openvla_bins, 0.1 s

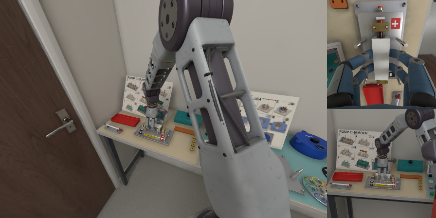R -62 106 704, 0 84 55, -37 51 -78, 27, tips 18 -21 146, 18 21 146, -18 21 146, -18 -22 146. Base. Head -18 33. Camera 541, 0 -84 -54

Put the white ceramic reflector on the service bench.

128 118 122 128 128 128 24 128 128 128 128 128 128 128 128 128 128 128 128 128 128 128 128 128
